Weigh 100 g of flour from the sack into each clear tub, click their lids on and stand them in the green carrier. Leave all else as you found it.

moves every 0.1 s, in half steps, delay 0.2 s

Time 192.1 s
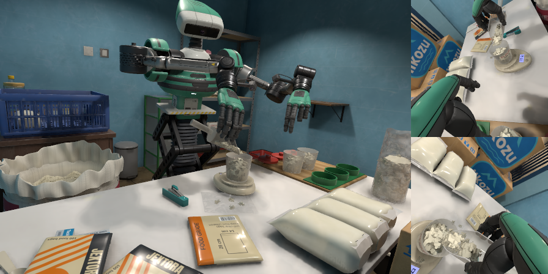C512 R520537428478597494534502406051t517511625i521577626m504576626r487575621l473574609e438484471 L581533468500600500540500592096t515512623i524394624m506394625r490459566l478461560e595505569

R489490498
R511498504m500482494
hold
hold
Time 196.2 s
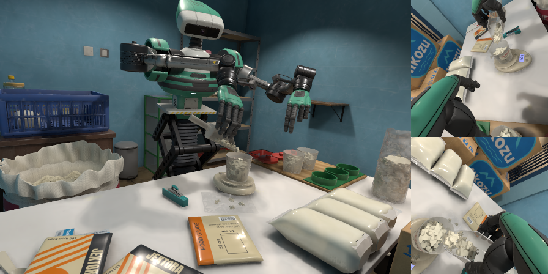C512 R517534427474596492534502406051t516511625i521577626m503576626r487575621l473574609e437483471 L582533468500600500540500592096t515512623i524394624m506394625r490459566l478461560e594505569

hold
hold
hold
R500500500
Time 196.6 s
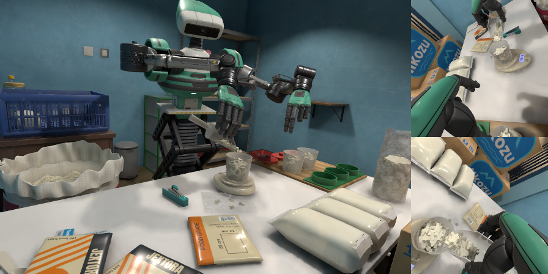C512 R517534427474596492534502406051t516511625i521577626m503576626r487575621l473574609e437483471 L581533468500600500540500592096t515512623i524394624m506394625r490459566l478461560e594505569

hold
R498500500501500496500
R498502498502500491500
R493506497506500482500
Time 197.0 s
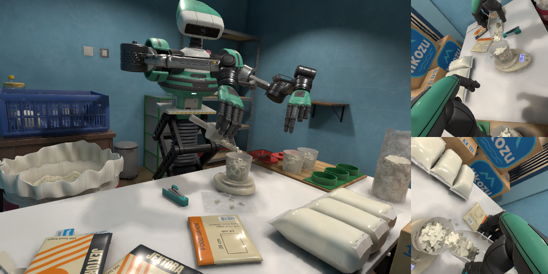C512 R517534427474596492534502406051t516511625i521577626m503576626r487575621l473574609e437483471 L581533468500600500540500592096t515512623i524394624m506394625r490459566l478461560e595505569

R491508498509500474500
R487512497510500469500
R489512496509500465500
R489514496511500465500e443516512
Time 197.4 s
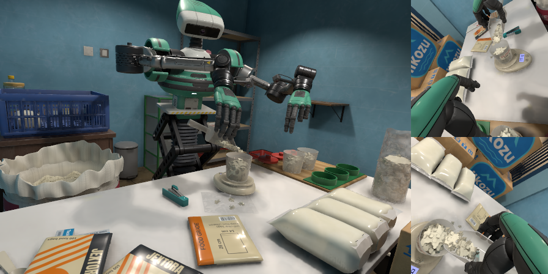C512 R516536427488599497535501406051t516511625i521577626m503576626r487575621l473574609e428485472 L582533468500600500540500592096t515512623i524394624m506394625r490459566l478461560e595505569

R489514496511500465500e446512514
R487512497511500465500
R487514499511500465500
R489514496511500465500
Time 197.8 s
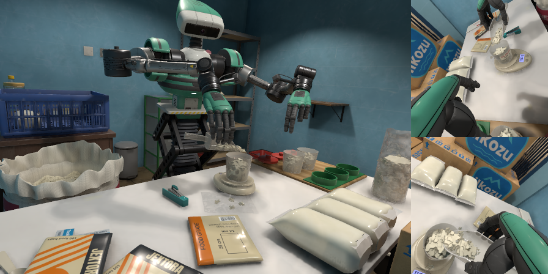C512 R515539426509600504535500406051t516511625i521577626m503576626r487575621l473574609e420488473 L581533468500600500540500592096t515512623i524394624m506394625r490459566l478461560e594505570

R491512496510500469500
R491508498508500478500
R489504498503500485500
R465502491
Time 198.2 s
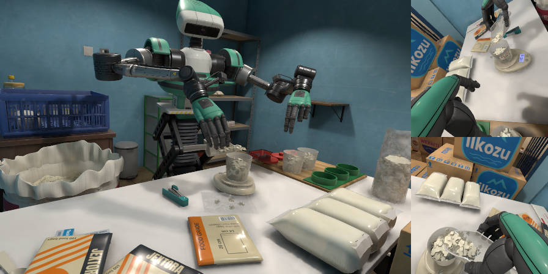C512 R514542426532594512535500406051t516511625i521577626m503576626r487575621l473574609e411491477 L581533468500600500540500592096t515512623i524394624m506394625r490459566l478461560e594505570

R448500485
R485498495
R537500512502500500500
R548500514
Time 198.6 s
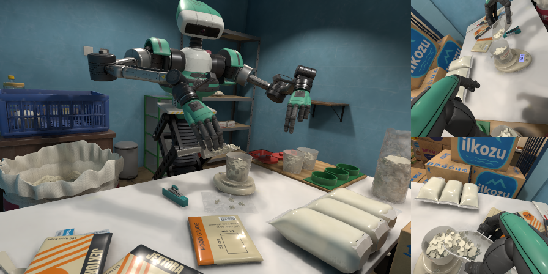C512 R507542424538592513535499406051t516511625i521577626m503576626r487575621l473574609e404492480 L581533468500600500540500592096t515512623i524394624m506394625r490459566l478461560e594505569

hold
R502498500
hold
hold
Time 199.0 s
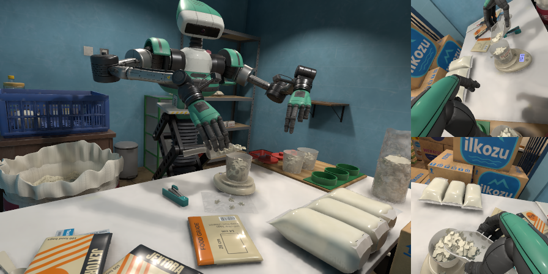C512 R514542426538591514535500406051t516511625i521577626m503576626r487575621l473574609e409493478 L582533468500600500540500592096t515512623i524394624m506394625r490459566l478461560e594505569

hold
hold
hold
hold
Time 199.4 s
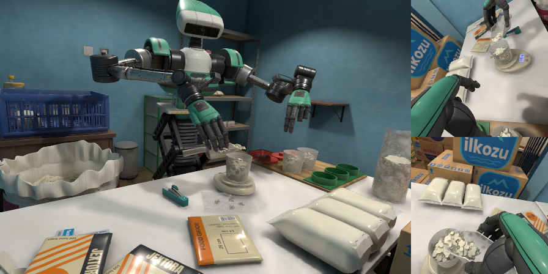C512 R513542426538591514535499406051t516511625i521577626m503576626r487575621l473574609e409493478 L581533468500600500540500592096t515512623i524394624m506394625r490459566l478461560e594505569

hold
R483488506498504500500e482488504 L488502492500498500500
R463476510498508500500e464480512 L472504482500494500500
R434466514500514500500 L445508465500486500500
R410464517500518500500 L426508452500480498500
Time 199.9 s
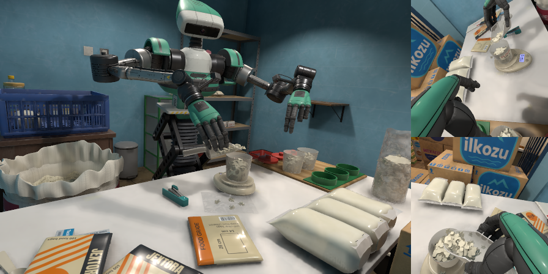C512 R512541426538592512533499406051t516511625i521577626m503576626r487575621l473574609e405491479 L580533467500600500539500592096t515512623i524394624m506394625r490459566l478461560e594506568

R393480517500522502500 L410514444500478498500
R389496516501524504500 L405514439500476498500
R386508514503524505500 L405516437500476500500
R386512514503524505500 L407516438500476500500
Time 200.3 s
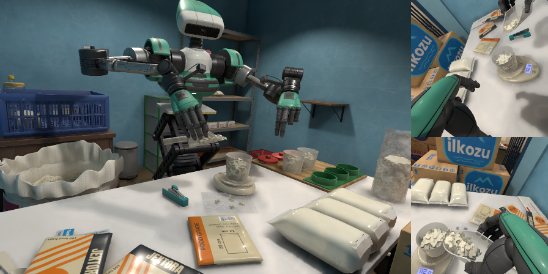C512 R496535429539592507522498402051t516511625i521577626m503576626r487575621l473574609e394487485 L567535458500600500529500596096t515512623i524394624m506394625r490459566l478461560e589507561

R386512514501526506500t502557477m501482495r500495500l499498500 L407516438498476498500
R387512516501526506500 L405514439498476498500e431490437
R387510516503524505500 L407514440498476498500
R386512514503524505500r500493499l500497500 L416514444500478498500
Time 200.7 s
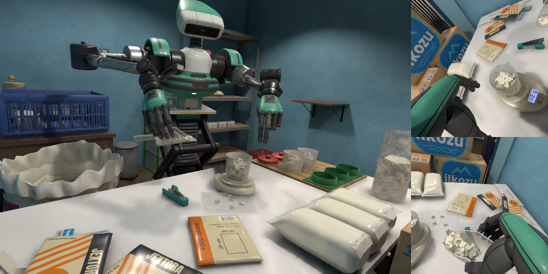C512 R473538431537593501504500400051t516511625i521577626m503576626r487576622l472574609e380482497 L548539445500600501512499599096t515512623i524394624m506394625r490459566l478461560e577507547

R386512514501526506500 L438510458500484500500
R387512516501526506500 L460506474498490500500
R389510516501524506500e472474569 L483502487498494500500
R389510516501524506500
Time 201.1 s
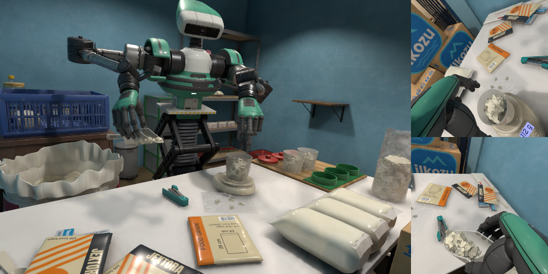C512 R449540433533594496486501401051t516511625i521577626m504576626r487576622l472574609e370475511 L531542433500600501497499600096t515512623i524394624m506394625r490459566l478461560e562504536

R388510514501524506500
R386512514503526505500
R388510514503526505500
R388512514501526506500 L500500500
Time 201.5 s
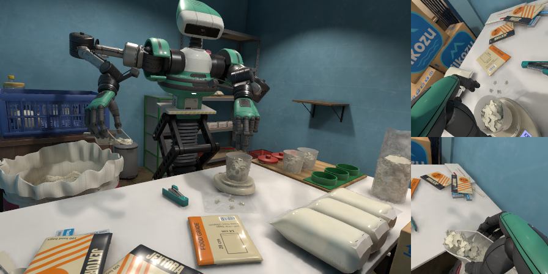C512 R423543436528595490467500406051t516511625i521577626m504576626r487576622l472574609e365468528 L529542432500600501495499600096t515512623i524394624m506394625r490459566l478461560e559504534

R390510513501524506500
R396512512504524507500e497490533
R410514511506522511500
R430518509509520514500
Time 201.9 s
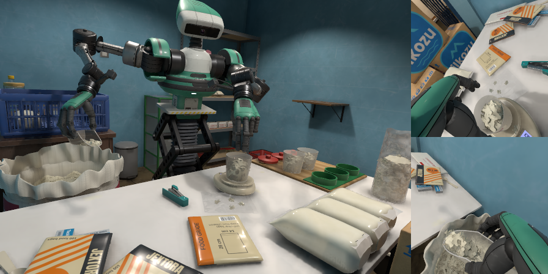C512 R400545439523597487450500413051t516511625i521577626m504576626r487576622l472574609e364464536 L529542432500600501495499600096t515512623i524394624m506394625r490459566l478461560e559504534

R455522508516516519500
R477524505521514522500
R494526501524512526500
R504530501526510527500
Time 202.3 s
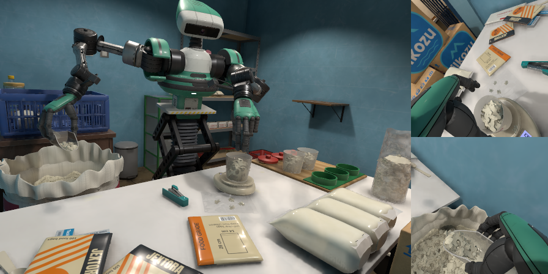C512 R387550441511599493439501421051t516511625i521577626m504576626r487576622l472574609e365465533 L529542432500600500495500600096t515512623i524394624m506394625r490459566l478461560e559504534

R509532502529510529500
R509532502529510529500
R508532500529510529500
R506532501529508529500
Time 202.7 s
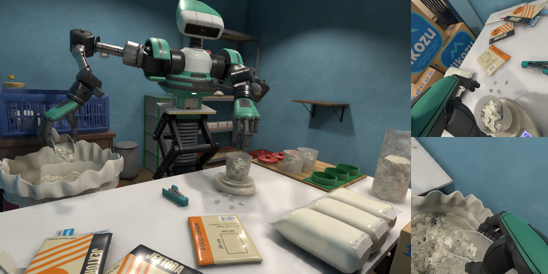C512 R386556442492599512433503426051t516511625i521577626m504576626r487576622l472574609e367470519 L529542432500600501495499600096t515512623i524394624m506394625r490459566l478461560e559504534

R506528501529508529500
R506524501529506529500
R506518499528504527500
R504514499528502527500
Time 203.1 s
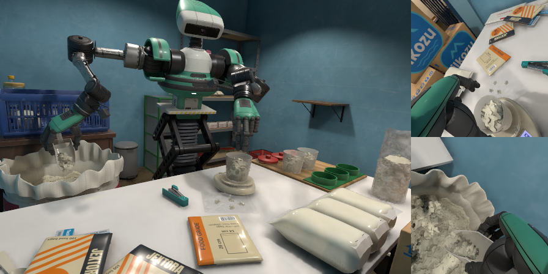C512 R386561443476592529428503430051t516511625i521577626m504576626r487576622l472574609e372477509 L529542432500600501495499600096t515512623i524394624m506394625r490459566l478461560e559504534

R504510499525500523500
R503506497520500516500
R502498498512500508500
R502486498502500502500
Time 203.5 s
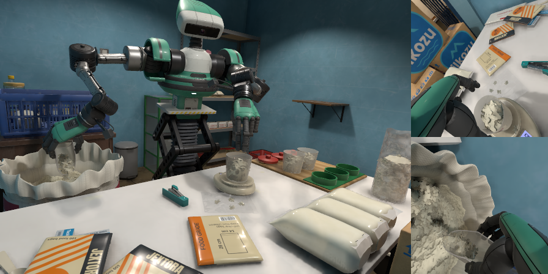C512 R387564443459578548426503432051t516511625i521577626m504576626r487576622l472574609e380487498 L529542432500600501495499600096t515512623i524394624m506394625r490459566l478461560e559504534

R503458497491498494500
R505430495481500486500
R508408490475500479500
R508404490475500479500
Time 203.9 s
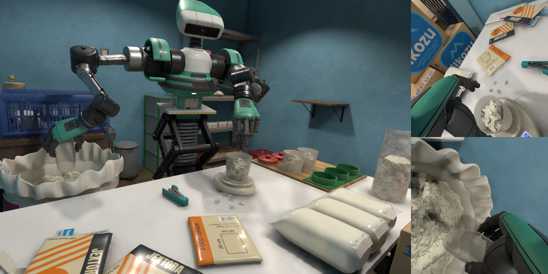C512 R387561442459577549427504432051t516511625i521577626m504576626r487576622l472574609e379486498 L529542432500600501495499600096t515512623i524394624m506394625r490459566l478461560e559504534

R509422492480500482500
R505450495487500488500
R503476495492500493500
R500492498498500498500 L500500500
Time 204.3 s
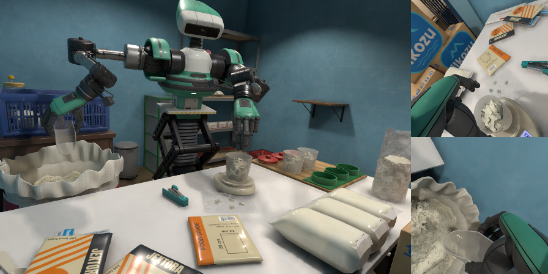C512 R389543440470589535427502432051t516511625i521577626m504576626r487576622l472574609e373477507 L529542432500600501495499600096t515512623i524394624m506394625r490459566l478461560e559504534

R500498500
hold
hold
hold
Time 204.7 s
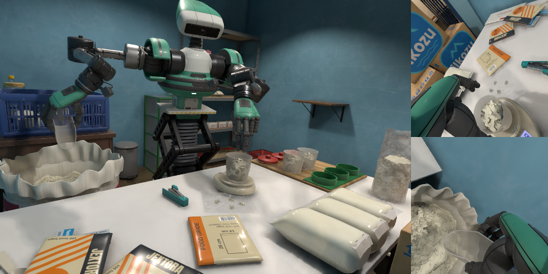C512 R390540439472591532427502432051t516511625i521577626m504576626r487576622l472574609e372476508 L529542432500600501495499600096t515512623i524394624m506394625r490459566l478461560e559504534

hold
R509500492498504498500 L504512499t500497501i500504501m500504500
R521502481493510497500 L508526498
R541504463487518495500 L509542496
R556504447480526494500 L509548496498500498500t500496501i500503500m500502500
R566506437478530492500 L505548497t500494501
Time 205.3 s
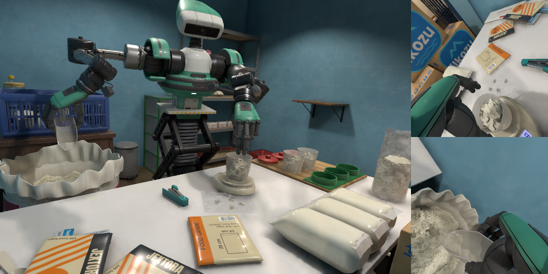C512 R393541437475592531424501435051t516511625i521577626m504576626r487576622l472574609e373477506 L530546432500600501495499600096t515509624i524398625m506397625r490459566l478461560e559505535

R570506434476532493500e556532435 L502542500t500490502i500504501m500504500r500500498l501499498
R570506434476532493500 L500528500t500499500i501500500m500502500r500501500l501500500
R572504434476532493500 L500518502t500499500i500503500m500502500r500500501
R572506435476532493500 L500506500t500495499i500508499m500507500l500500501
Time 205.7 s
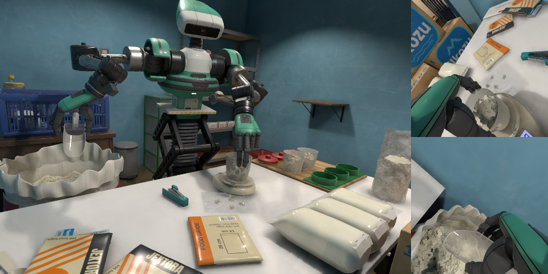C512 R407542423486597520412497453051t516511625i521577626m504576626r487576622l472574609e382484495 L531555431500600500495500600085t515502625i524402626m506400625r490459565l479461559e557508536

R572506434476530493500 Lt500490500i500511500m500512500
R570508434476530493500 Lt500490500i500510500m500512500
R570508436476532493500 Lt500500501i500500501m500499500
R571508438474532493500t504557477r501492498l501497500 Lt500495501i499501501m500498500r500500498l500500498
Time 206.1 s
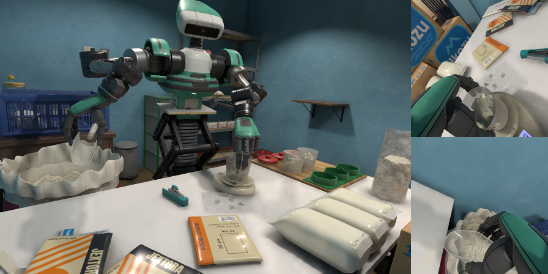C512 R422544409494600506403495474051t516511625i521577626m504576626r487576622l472574609e397490483 L531557431501600500495500600073t515497625i524409625m506409625r490459566l479461560e557509536

R569510438476530493500 Lt501490501i499503501m500501500r500500497l501500497
R558522447478526494500 Li499505500r500500497
R546536457483520496500 L500498500i500506500m500504500r500500497l501499497
R531552471487514497500 L500486500t500492500i500507500m500504500r500500497
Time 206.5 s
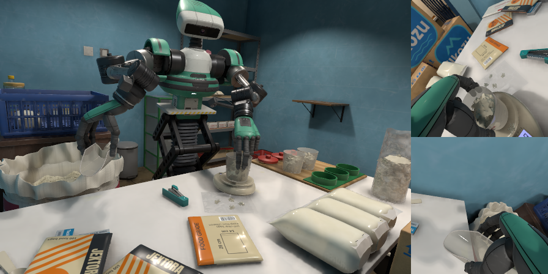C512 R436546396499600490400498497051t517511625i521577626m504576626r487575622l473573609e416493475 L531557431501600500495500600073t515496625i524408626m506408625r490460564l479461557e557509536

R517566484 L500466500t500491500m500504500r500500497l500500498
R507576494 L500436500m500504500r500500497l500500498e513472493
R500576500498500500500 L501414504
R500560502 L513410512500498500500r500499497l500499498
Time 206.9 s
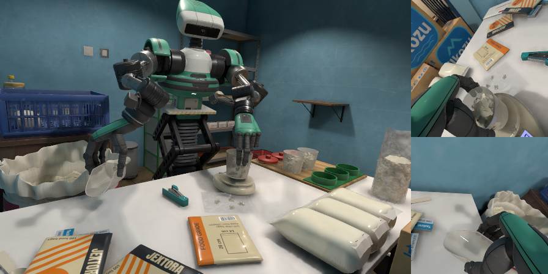C512 R442558390499599484400500505051t517511625i521577626m504576626r487575622l473573609e432497473 L531552431500600500495500600071t515496625i524409626m506409625r490460560l479460555e557508536

R500544502 L527424523502494500500
R500526500 L553450538502488500500
R498516500t500546487i500476494m500486496r501495499l500499500 L573474554500482500500r500499499l500499499
Rt499516498i500492499m500495499r500498500 L590492565500478502500
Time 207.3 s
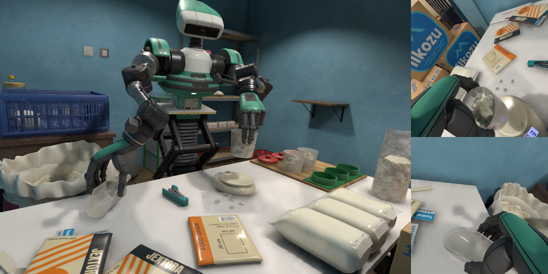C512 R442569390499599483400500506051t517511625i521577626m504576626r487575622l473573609e439501475 L535536434501600500492500600071t515496625i524409626m506409625r490459557l479459552e563503536

Rt500499500i500501500m500501500r500501500l500501500 L593498570500478502500e575516562
Rt500499500r500501500 L595500572502478500500i499506500r499499499
Rt500499500i500502500m500502500r500502500l500502500 L595502572502478500500
Ri500502500m500502500r500503500l500503500 L595500572502478500500
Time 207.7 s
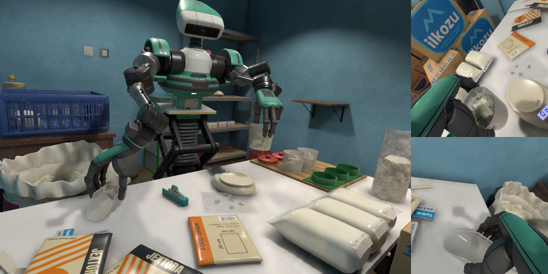C512 R442571390499598483400500505055t517508625i521578626m503577626r487576622l473574609e440502475 L552534447500600499477501597071t515496625i524409626m506409625r490458557l478458551e576506546

Rt500497499i500506500m500505500r500506500l500508500 L597500571502476500500
Rt499495499i500510499m500510499r500510500l500513500 L595500572502476500500
Rt499492500i500514500m501514500r500514500l500514498 L595500570500478500500e545494576
Rt499490500i500515500m501515499r500515500l500513496 L595500572500478500500
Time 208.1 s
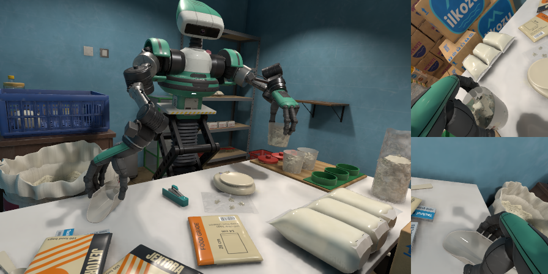C512 R442571390499598483400500505062t517506624i521583626m503581626r487581622l473581610e440502475 L572534462501600500462500592071t515496625i524409625m506409625r489457556l478458551e588508561

Rt499494500i500509500m500509500l500508497 L597500571502478500500
Ri500502500m500503500l499507497 L595502570502478502500
R502498500i500498500 L595500570502476502500
R502488500 L593500570500476500500
